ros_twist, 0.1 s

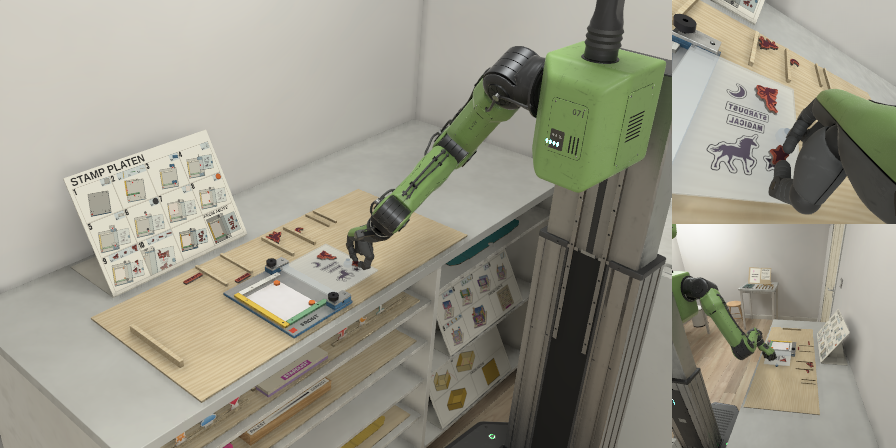R 232 -440 37, 1 -2 -100, -26 -97 2, 3, tips 18 33 107, 19 59 108, 7 45 64, -10 43 58. Base. Camera 1393 712 1067, -60 -64 -49, -74 68 2

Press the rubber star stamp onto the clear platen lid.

twist: {linear: {x: 0.000, y: -0.004, z: -0.016}, angular: {x: 0.00, y: 0.00, z: 0.00}}
gripper: {position: 0.000}
thumb: {thumb_x: 0.000, thumb_y: 0.000, thumb_z: 0.000}
index: {index_x: 0.000, index_y: 0.000, index_z: 0.000}
middle: {middle_x: 0.000, middle_y: 0.000, middle_z: 0.000}
ring: {ring_x: 0.000, ring_y: 0.000, ring_z: 0.000}
cmd_vel: {linear: {x: 0.000, y: 0.000}, angular: {z: 0.00}}
